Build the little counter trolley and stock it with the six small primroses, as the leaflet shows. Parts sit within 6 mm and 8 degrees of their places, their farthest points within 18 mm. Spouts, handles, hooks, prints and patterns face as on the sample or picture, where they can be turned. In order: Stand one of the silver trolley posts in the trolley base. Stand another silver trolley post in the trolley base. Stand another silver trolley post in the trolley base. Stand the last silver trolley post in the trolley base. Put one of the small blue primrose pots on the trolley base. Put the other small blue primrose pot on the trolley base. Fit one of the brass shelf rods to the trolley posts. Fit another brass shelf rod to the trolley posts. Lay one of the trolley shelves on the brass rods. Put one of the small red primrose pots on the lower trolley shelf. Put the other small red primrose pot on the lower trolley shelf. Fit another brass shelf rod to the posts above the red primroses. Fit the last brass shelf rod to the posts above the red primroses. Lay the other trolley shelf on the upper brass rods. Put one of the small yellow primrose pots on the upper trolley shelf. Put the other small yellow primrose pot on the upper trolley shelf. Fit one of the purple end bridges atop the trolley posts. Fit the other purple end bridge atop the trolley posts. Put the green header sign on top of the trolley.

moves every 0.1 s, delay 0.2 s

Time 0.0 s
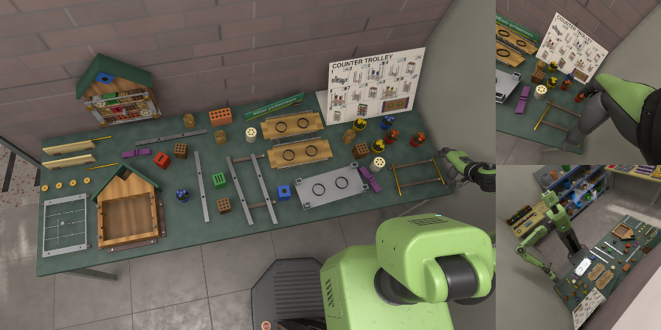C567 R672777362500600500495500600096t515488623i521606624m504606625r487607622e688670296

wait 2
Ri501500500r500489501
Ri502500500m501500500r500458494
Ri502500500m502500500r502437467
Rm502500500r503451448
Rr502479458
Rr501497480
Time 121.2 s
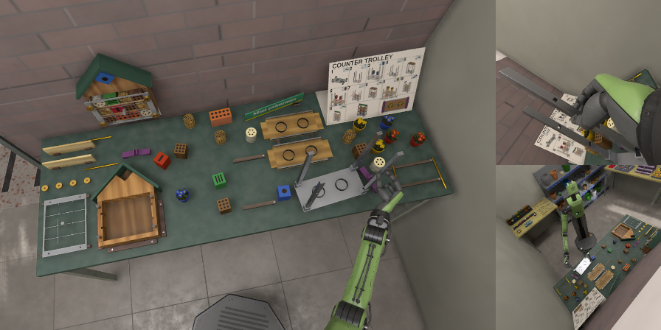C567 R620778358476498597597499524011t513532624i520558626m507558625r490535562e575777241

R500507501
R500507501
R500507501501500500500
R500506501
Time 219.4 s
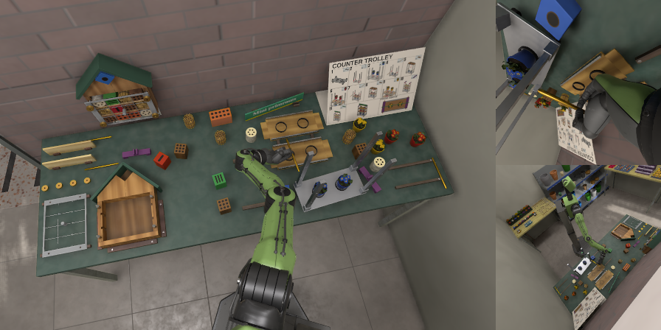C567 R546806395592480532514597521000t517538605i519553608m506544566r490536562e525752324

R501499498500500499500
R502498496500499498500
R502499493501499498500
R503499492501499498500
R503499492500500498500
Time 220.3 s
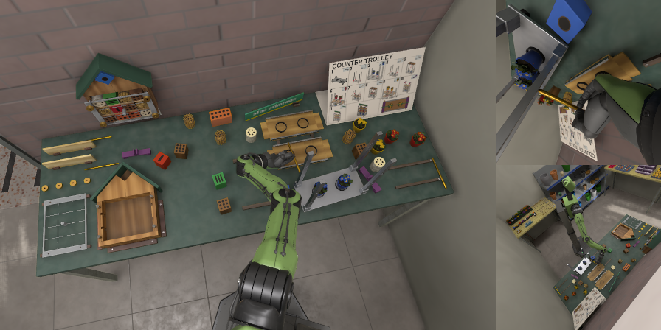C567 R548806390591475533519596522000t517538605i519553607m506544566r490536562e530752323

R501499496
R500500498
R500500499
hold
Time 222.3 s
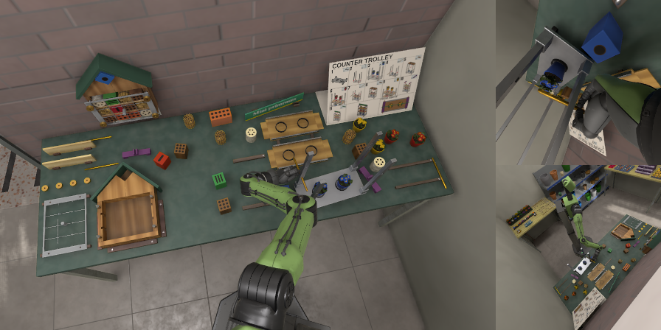C567 R553805373588465532528593525000t517538605i519553608m506544566r490536562e542752317

hold
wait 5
Rt502510495i502490494
Rt499500500i500499500
Rt500499500i500501500
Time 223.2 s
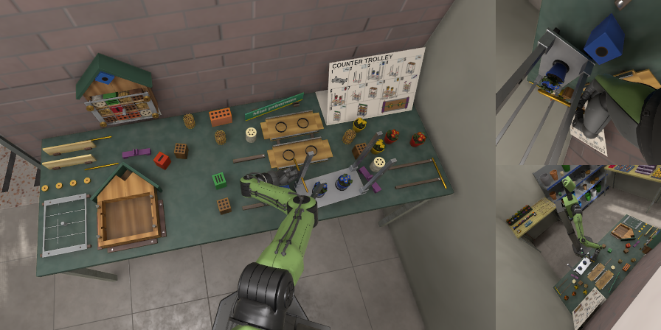C567 R553806373588465532528593525000t517538605i519553608m506544566r490536562e542753317

Rt500497500i500502500
Rt501497499i500503499
Rt500493501i499508499m500500502r500501501
Rt501494501i499508499m500500505r500503503
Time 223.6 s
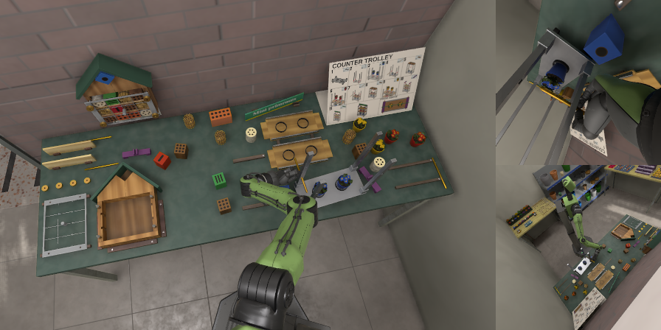C567 R553805373588465532528593525000t517535605i519556608m506544566r490536562e542753317

R499500500t500498501i499505500m500500506
Rm500500505r500503503
Rt500501500m500500502
Rm500500502
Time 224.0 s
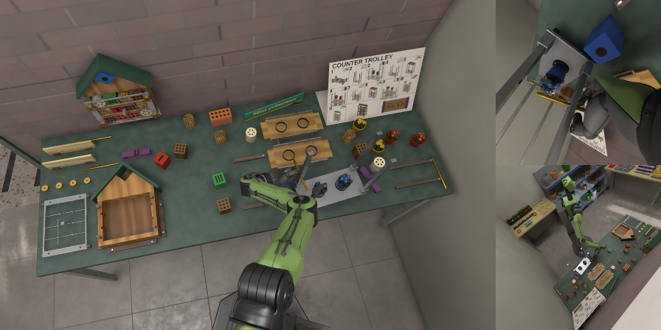C567 R552805373588465532528593525008t517530606i518564607m506544572r491539565e542753317

hold
hold
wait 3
R499501504498499500500
R498502509497499500500
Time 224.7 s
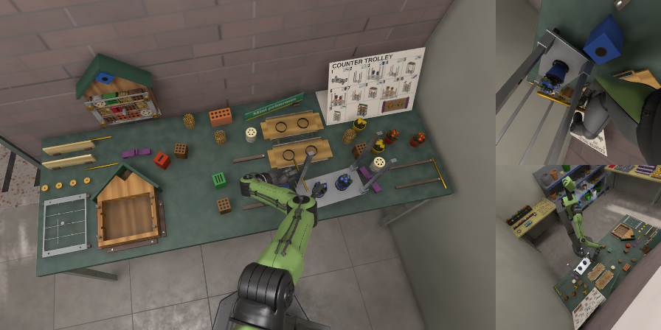C567 R552806373588465532528593525008t517531606i518564608m507544574r490540566e542753317

R496502515496499501500
R494503519496499502500
R493502522496499503500
R493501522498500503500
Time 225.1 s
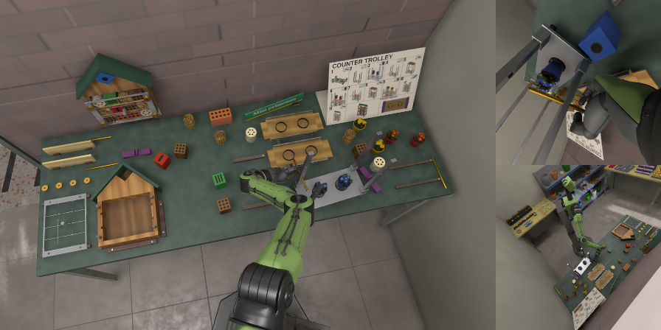C567 R551807379588468535526594520008t517531606i518564608m507544574r490540566e538753319

R494500517499500503500
R496501511499500502500
R498501505
hold
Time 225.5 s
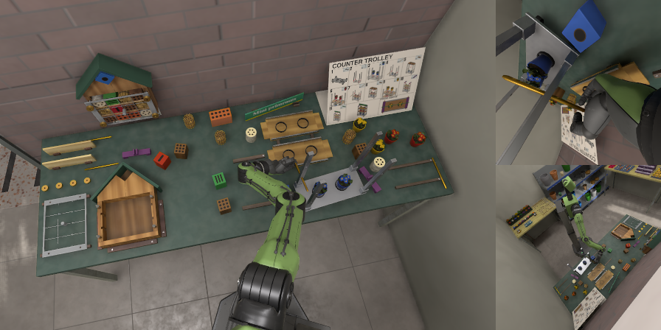C567 R549807386589473535522596518008t517531606i518564608m507544574r490540566e533753321

hold
Rt500504500i500496500
Ri500495500
Rt500504500
Ri501495500
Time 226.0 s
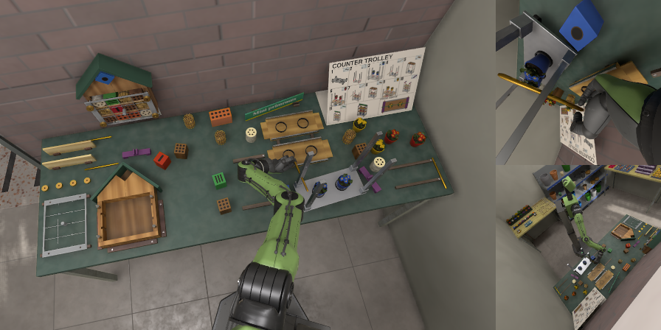C567 R549807387590473536522596517004t517533606i518561608m507544574r490540566e532753321

Ri500495500
Rt500502500i500495500
Rt500498500i500499500
Rt501506496i501493495m500500499r500500499
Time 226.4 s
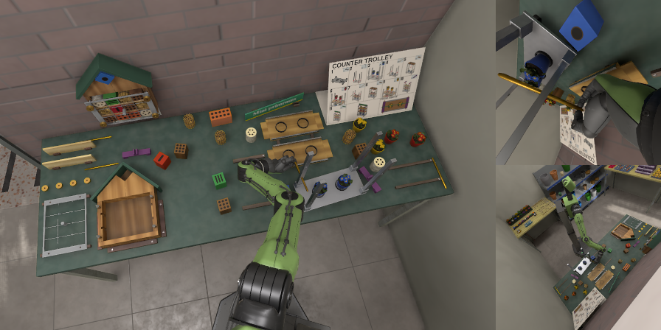C567 R549807387590473536522596517000t517535606i518556608m507544574r490540566e532753321

Rt502515491i503486490m500500497r500500497
Rt503520487i504482487
Rt503518489i504484489m500500497r500500497
Rt504519489i504482488m500500497r500500497
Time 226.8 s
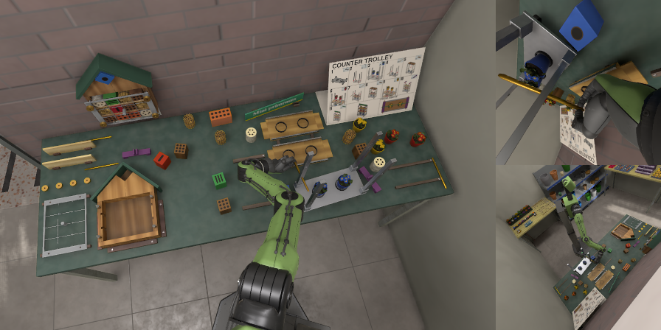C567 R549807387590473536522596517000t517537604i519554606m507544572r491540564e532753321

Rm500500497
Rm500500497r500500497
Rm500500497
Rr500497500
